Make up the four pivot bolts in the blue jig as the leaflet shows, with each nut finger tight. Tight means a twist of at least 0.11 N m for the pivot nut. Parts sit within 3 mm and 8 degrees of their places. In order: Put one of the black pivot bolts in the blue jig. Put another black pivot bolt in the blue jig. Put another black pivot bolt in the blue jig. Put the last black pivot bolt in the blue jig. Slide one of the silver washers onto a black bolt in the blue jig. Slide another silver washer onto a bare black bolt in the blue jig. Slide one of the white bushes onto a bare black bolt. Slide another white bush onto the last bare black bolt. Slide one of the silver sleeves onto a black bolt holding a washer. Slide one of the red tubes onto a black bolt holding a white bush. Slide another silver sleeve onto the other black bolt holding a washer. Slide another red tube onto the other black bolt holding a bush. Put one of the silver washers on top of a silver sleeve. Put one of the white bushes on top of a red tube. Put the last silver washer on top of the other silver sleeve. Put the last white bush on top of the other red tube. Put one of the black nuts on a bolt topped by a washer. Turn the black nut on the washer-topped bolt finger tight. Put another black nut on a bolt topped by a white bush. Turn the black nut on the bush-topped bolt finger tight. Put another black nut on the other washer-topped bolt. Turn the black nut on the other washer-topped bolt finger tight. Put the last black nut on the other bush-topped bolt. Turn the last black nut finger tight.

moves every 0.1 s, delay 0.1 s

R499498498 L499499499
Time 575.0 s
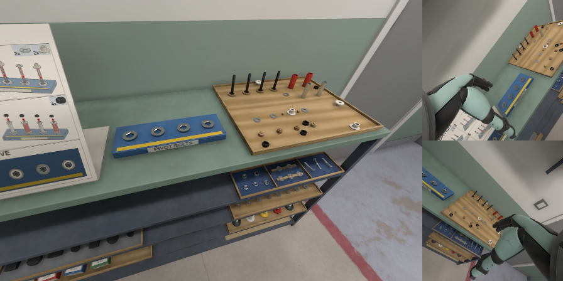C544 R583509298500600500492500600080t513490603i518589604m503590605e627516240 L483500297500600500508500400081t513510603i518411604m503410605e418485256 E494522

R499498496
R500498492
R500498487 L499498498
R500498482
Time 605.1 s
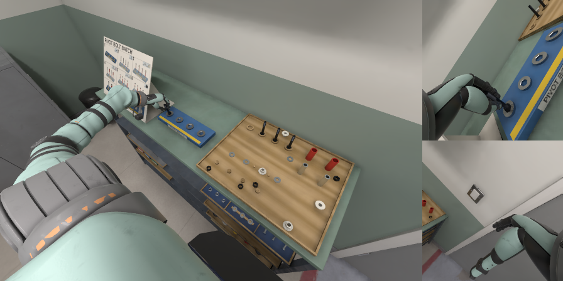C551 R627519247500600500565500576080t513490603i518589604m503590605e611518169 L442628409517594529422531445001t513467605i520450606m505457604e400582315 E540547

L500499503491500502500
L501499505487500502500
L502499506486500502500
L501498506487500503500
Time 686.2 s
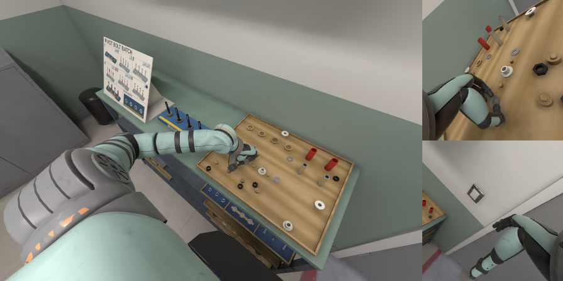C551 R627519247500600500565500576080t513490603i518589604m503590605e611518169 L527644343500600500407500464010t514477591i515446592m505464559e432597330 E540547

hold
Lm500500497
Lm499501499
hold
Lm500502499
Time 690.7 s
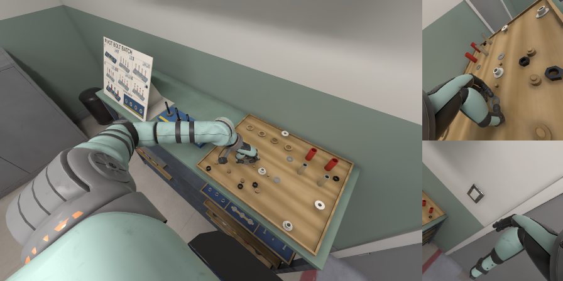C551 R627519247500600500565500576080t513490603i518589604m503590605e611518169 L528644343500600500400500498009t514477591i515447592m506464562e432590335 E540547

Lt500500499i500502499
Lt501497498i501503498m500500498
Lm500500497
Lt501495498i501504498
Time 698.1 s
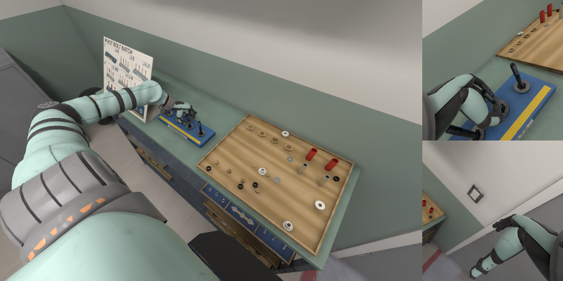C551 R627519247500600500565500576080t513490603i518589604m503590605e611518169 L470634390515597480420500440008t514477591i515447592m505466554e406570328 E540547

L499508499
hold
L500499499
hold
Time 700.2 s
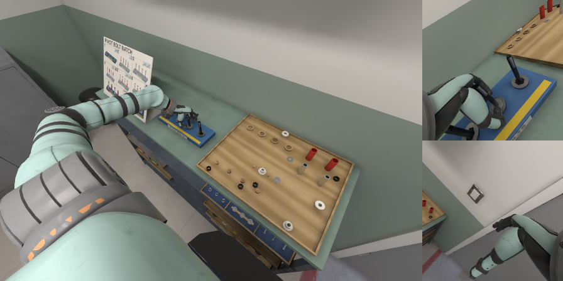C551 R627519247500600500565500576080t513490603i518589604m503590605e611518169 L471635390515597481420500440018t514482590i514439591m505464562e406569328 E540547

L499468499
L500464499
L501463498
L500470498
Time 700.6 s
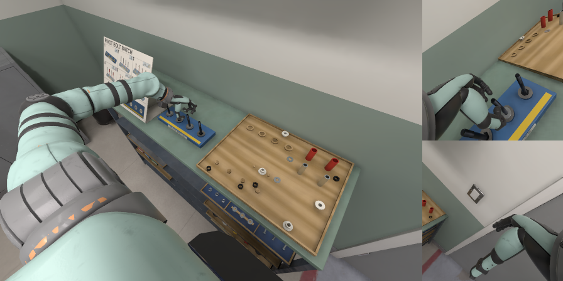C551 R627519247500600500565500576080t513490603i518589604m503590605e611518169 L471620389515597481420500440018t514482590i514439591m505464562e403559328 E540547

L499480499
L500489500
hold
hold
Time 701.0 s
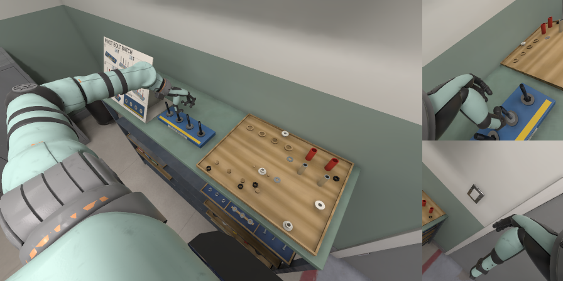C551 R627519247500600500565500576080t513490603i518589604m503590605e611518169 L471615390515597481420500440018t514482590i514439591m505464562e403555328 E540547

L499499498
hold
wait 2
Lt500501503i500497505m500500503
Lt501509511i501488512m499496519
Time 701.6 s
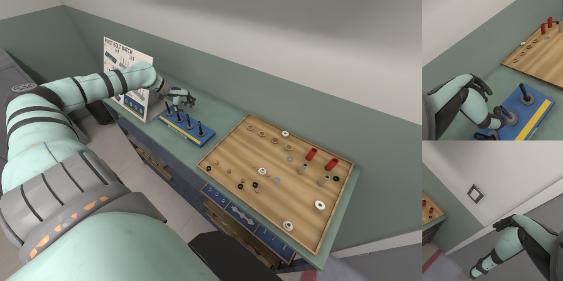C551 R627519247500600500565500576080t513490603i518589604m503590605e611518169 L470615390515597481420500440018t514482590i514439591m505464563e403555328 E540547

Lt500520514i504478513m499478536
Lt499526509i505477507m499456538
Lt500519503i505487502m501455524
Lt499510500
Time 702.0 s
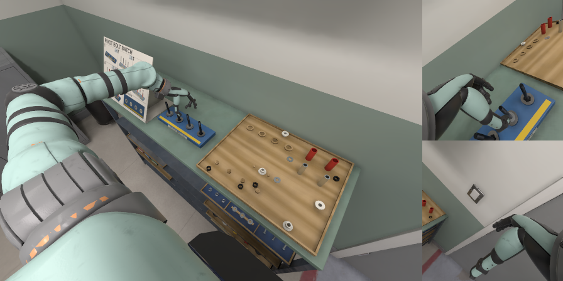C551 R627519247500600500565500576080t513490603i518589604m503590605e611518169 L471615390515597481420500440065t514503604i517415605m504436603e403555328 E540547

Lt499505499i502497499m501483500
hold
Lt500496501i501502501m500501500
L504498496t500489501i500509501m500510500
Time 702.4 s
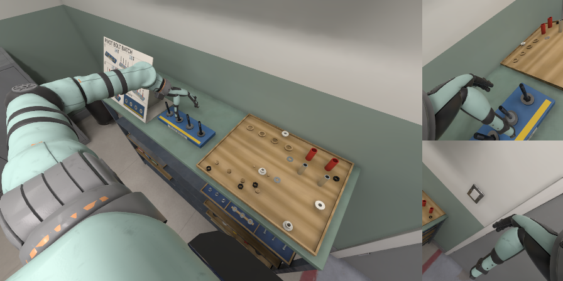C551 R627519247500600500565500576080t513490603i518589604m503590605e611518169 L470615390515597481420500440081t513510603i520411604m505412605e403555328 E540547

L509499492501501500500t500484501i500515501m500512500
L516500485502503501500m500511500
L524500479502504501500t500489500i500510500m500512500e502492502
L530500474502505501500t500488500i500511500m500512500
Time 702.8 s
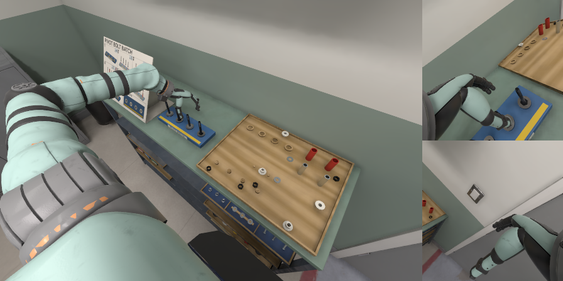C551 R627519247500600500565500576080t513490603i518589604m503590605e611518169 L476616385513597482418500442057t513495605i520426605m505425606e404553329 E540547

L535500471503506501500t500488500i500511500m500512500
L536501470503506501500t500495500i500506500m500505500
L536502469503506501500t500497500i500505500m500505500
L536502469503506501500i500502500m500502500
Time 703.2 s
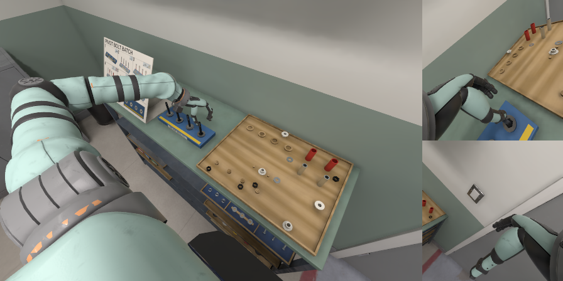C551 R627519248500600500565500576080t513490603i518589604m503590605e611518169 L491617373510598485414501450035t513484605i520436606m505437606e407555332 E540547

L536502469503506501500t500495499i500504499m500504499
L536503469503506501500t500498500i500501500m500501500
L536503470503506501500
L536504470503506501500
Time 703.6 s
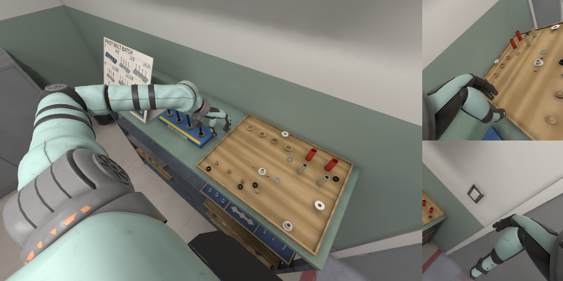C551 R627519248500600500565500576080t513490603i518589604m503590605e611518169 L508619359506599490409501458029t513481604i520439605m505440605e415564337 E540547

L536505469503506501500
L536505470503506501500
L535506470503506501500
L535509470503506501500
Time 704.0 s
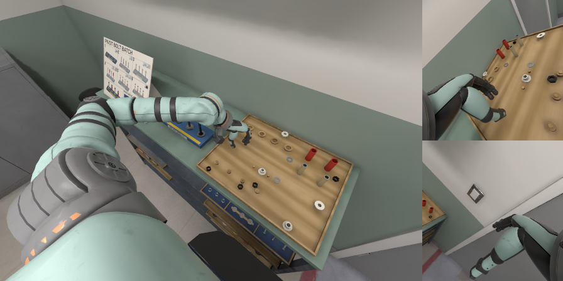C551 R627519248500600500565500576080t513490603i518589604m503590605e611518169 L524622346503600494406501467030t513482605i520439606m505439606e428577341 E540547

L534511471504505501500
L529512475503505501500
L523514479502505501500
L514513487502503501500
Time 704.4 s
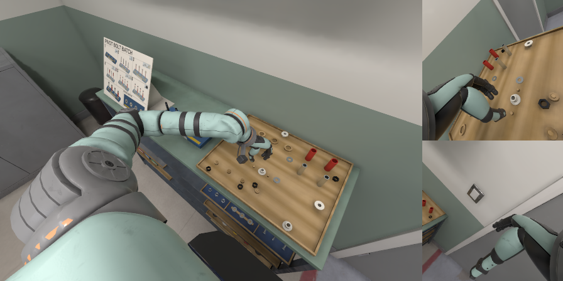C551 R627519247500600500565500576080t513490603i518589604m503590605e611518169 L538628334501600498403500475030t513482605i520439606m505439606e443587341 E540547

L504510494
L500506498500501499500e501508496
hold
hold
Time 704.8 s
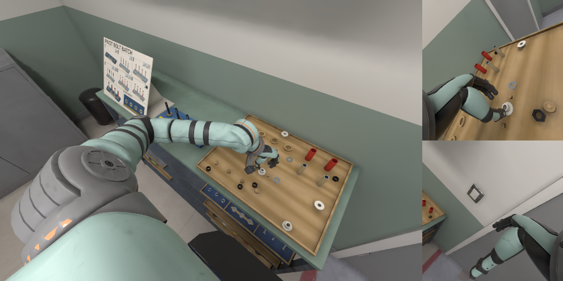C551 R627519247500600500565500576080t513490603i518589604m503590605e611518169 L541633332500600500403500477030t513482605i520439606m505439606e445590339 E540547

hold
hold
hold
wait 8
L498504501
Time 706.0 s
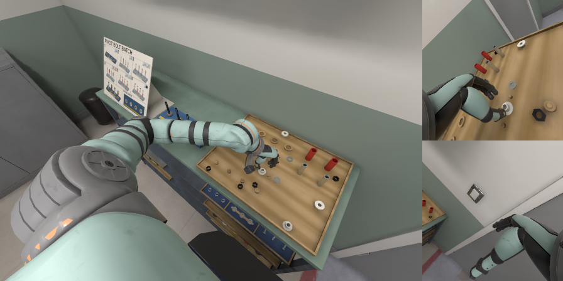C551 R627519247500600500565500576080t513490603i518589604m503590605e611518169 L541632332500600500403500477030t513482605i520439606m505439606e445590339 E540547

L498510502
L498513501
L499514499
L499510499
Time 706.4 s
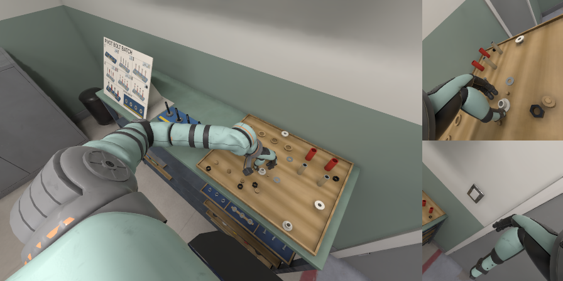C551 R627519247500600500565500576080t513490603i518589604m503590605e611518169 L540638332500600500403500477030t513482605i520439606m505439606e444593337 E540547

L499504499
L499501500
hold
hold
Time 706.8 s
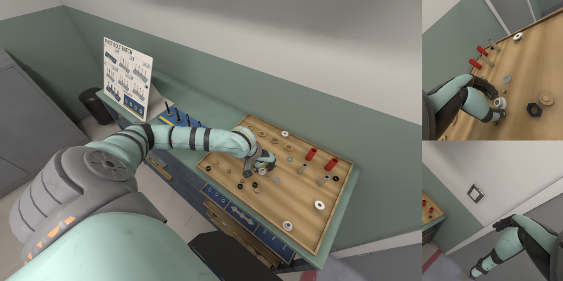C551 R627519247500600500565500576080t513490603i518589604m503590605e611518169 L540640332500600500403500477030t513482605i520439606m505439606e444594337 E540547

Lt500497500i500504500m500503500
Lt500495500i500506500m500506500
Lt500495500i500506500
Lt500495500i500506500m500506500
Lt500495500i500506500m500506500
Lt500495500i500506500m500506500
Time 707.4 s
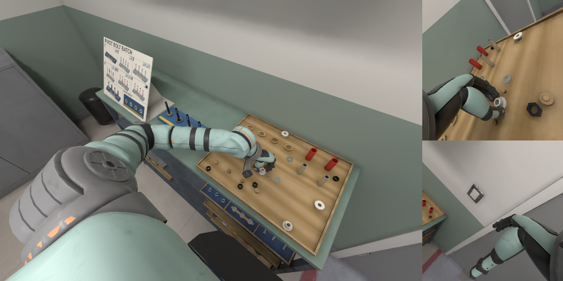C551 R627519247500600500565500576080t513490603i518589604m503590605e611518169 L540640332500600500403500477017t513476605i520446606m505446606e444594337 E540547

Lt500495500i500506500m500506500
Li500505500m500506500
Lt500500499i500501499m500506499
L499499499t500496499i499504499m500502499
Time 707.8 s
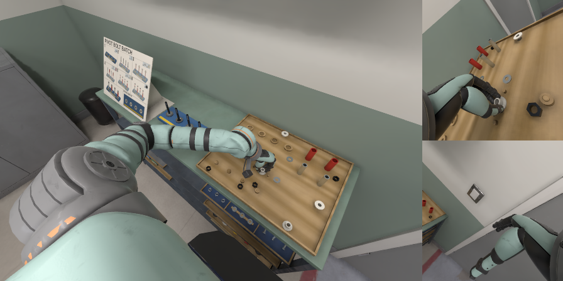C551 R627519247500600500565500576080t513490603i518589604m503590605e611518169 L540640332500600500403500477009t513474605i521451606m505453606e444594337 E540547

Lt501491497i499505498m500502498
Lt500492498m500500499
Li499504499
hold
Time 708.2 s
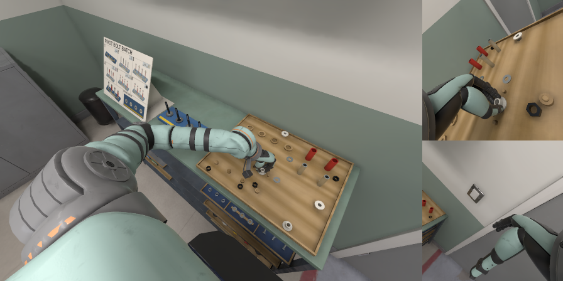C551 R627519247500600500565500576080t513490603i518589604m503590605e611518169 L540640332500600500403500477008t512473605i521451606m505453605e444594337 E540547

Lt501494499m500502499
hold
hold
Lt502494499i500503499
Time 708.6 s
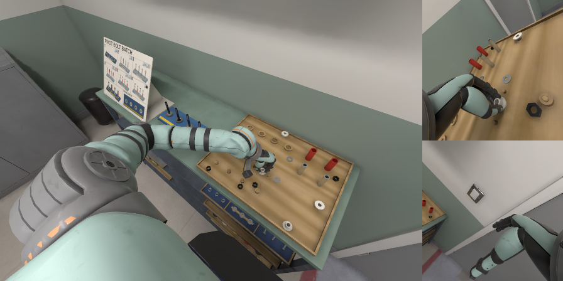C551 R627519247500600500565500576080t513490603i518589604m503590605e611518169 L540640332500600500403500477009t512473605i520451606m505453605e444594337 E540547

hold
hold
Li499503499
hold
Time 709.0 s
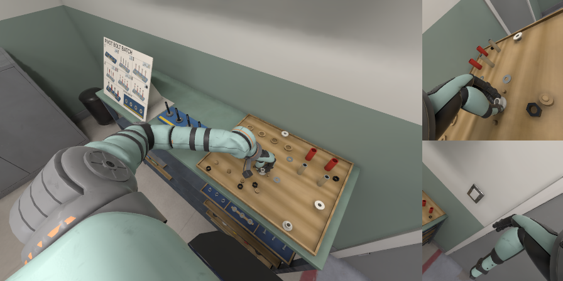C551 R627519247500600500565500576080t513490603i518589604m503590605e611518169 L540640332500600500403500477008t513473605i521451606m505453605e444594337 E540547

hold
hold
hold
hold
L499495500
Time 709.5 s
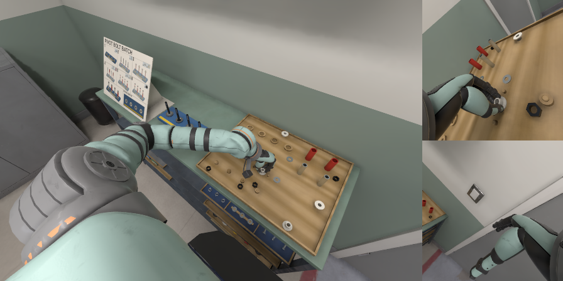C551 R627519247500600500565500576080t513490603i518589604m503590605e611518169 L540640332500600500403500477009t513473605i521451606m505453605e444594337 E540547

L498490501
L493484504
L486478510
L476475519500501500500
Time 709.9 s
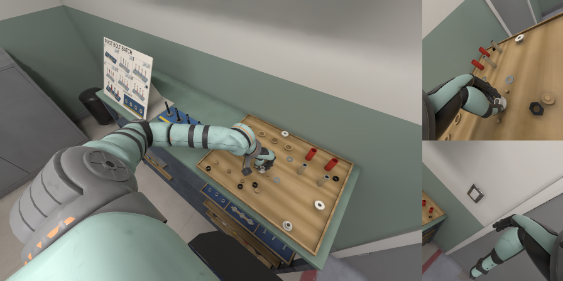C551 R627519247500600500565500576080t513490603i518589604m503590605e611518169 L538635334500600500403500477009t513473605i521451606m505453605e440589339 E540547

L468475525500502501500
L464476528
L463478529500501500500
L463481529
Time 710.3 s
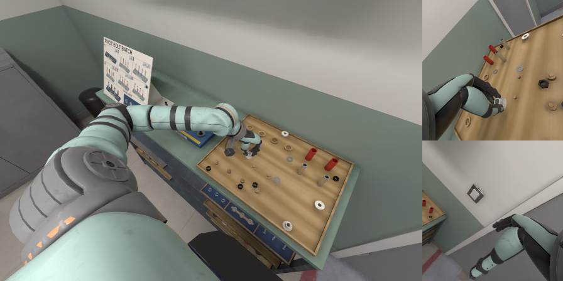C551 R627519247500600500565500576080t513490603i518589604m503590605e611518169 L524624345500600500402500479009t513473605i521451606m505453605e426573341 E540547

L463482529500501500500
L462483530500502500500
L462484530
L462484530500501501500
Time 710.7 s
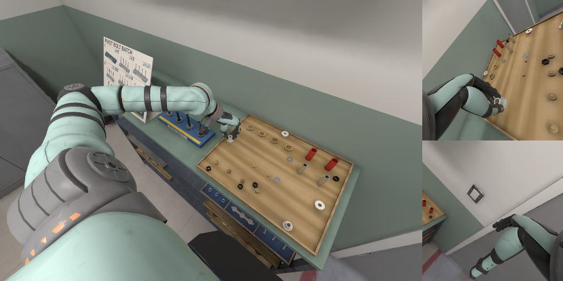C551 R627519247500600500565500576080t513490603i518589604m503590605e611518169 L508617359501600500402501481008t513473605i521451606m505453605e414557337 E540547

L462485531e485478490
L461487531500501500500
L461488530500502500500
L461489530
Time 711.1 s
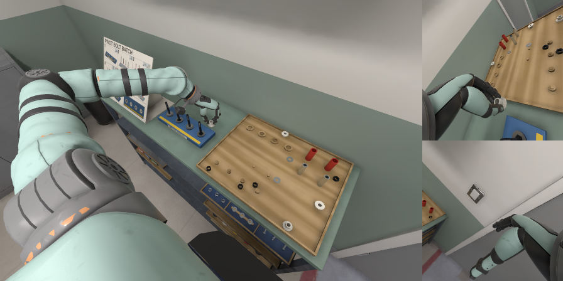C551 R627519247500600500565500576080t513490603i518589604m503590605e611518169 L491611373501600500402501483008t513473605i521451606m505453605e408548333 E540547

L461490530500501501500
L461491530500502501500
L461494531
L460498531500501500500
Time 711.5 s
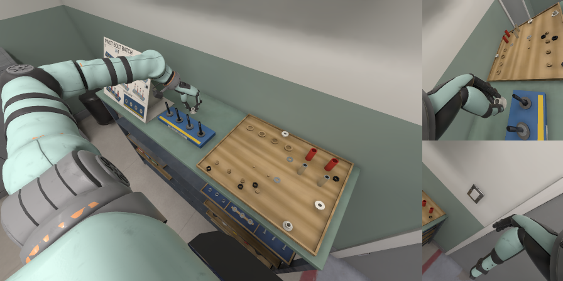C551 R627519247500600500565500576080t513490603i518589604m503590605e611518169 L474607388500600500401500485008t513473605i521451606m505453605e406548331 E540547

L462502529
L469509523501501501500
L478514516
L489513509500501501500
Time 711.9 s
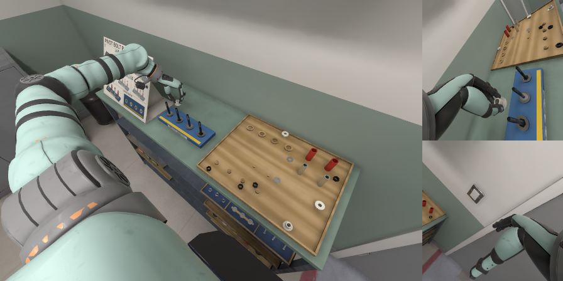C551 R627519247500600500565500576080t513490603i518589604m503590605e611518169 L459610400501600500401501487008t513473605i521451606m505453605e409556333 E540547

L497510502
L500505499
hold
L500499498
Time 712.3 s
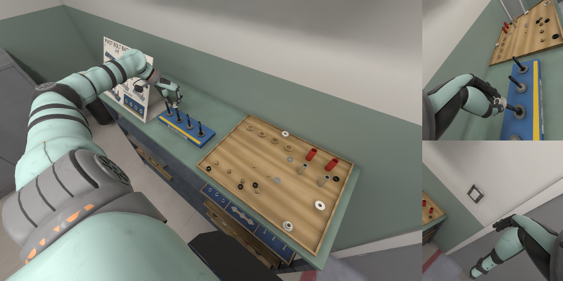C551 R627519247500600500565500576080t513490603i518589604m503590605e611518169 L457614402501600500401500487008t513473605i521451606m505453605e410558334 E540547

hold
hold
hold
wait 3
L500502499
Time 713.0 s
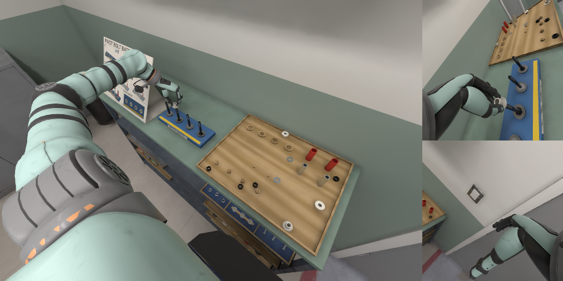C551 R627519247500600500565500576080t513490603i518589604m503590605e611518169 L457614401500600500401500487008t513473605i521451606m505453605e410558334 E540547

L499506499
L499505499
L500503499
L500502499
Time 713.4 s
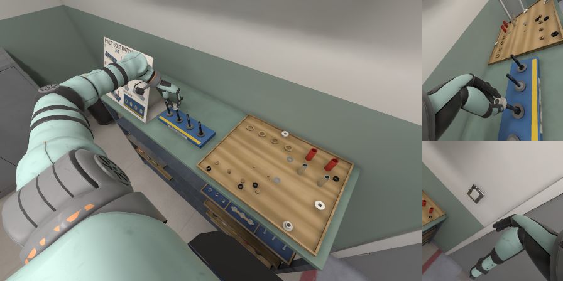C551 R627519247500600500565500576080t513490603i518589604m503590605e611518169 L457617402500600500401500487008t513473605i521451606m505453605e410560334 E540547

L500502499
L500502499
L500502498
hold
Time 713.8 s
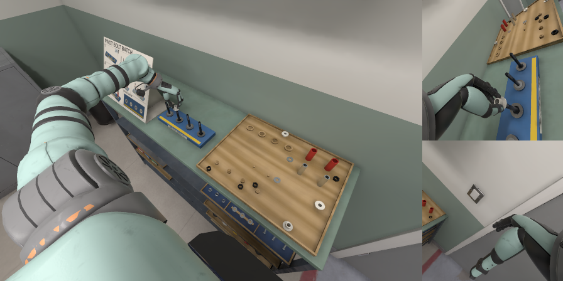C551 R627519247500600500565500576080t513490603i518589604m503590605e611518169 L457619402500600500401500487008t513473605i521451606m505453605e410561334 E540547

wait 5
L500498498
hold
hold
L500504499
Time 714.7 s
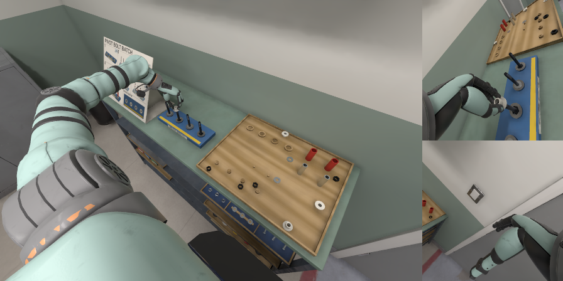C551 R627519247500600500565500576080t513490603i518589604m503590605e611518169 L457619401500600500401500487008t513473605i521451606m505453605e410561334 E540547

L500511499
L500516499
L500520499
L500523499
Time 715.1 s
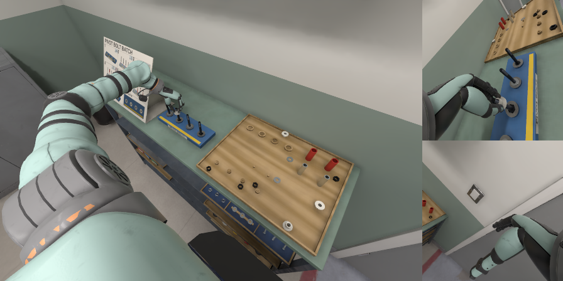C551 R627519247500600500565500576080t513490603i518589604m503590605e611518169 L457627401500600500401500487008t513473605i521451606m505453605e412566334 E540547

L500521499
L500514499
L500508499
L500503498
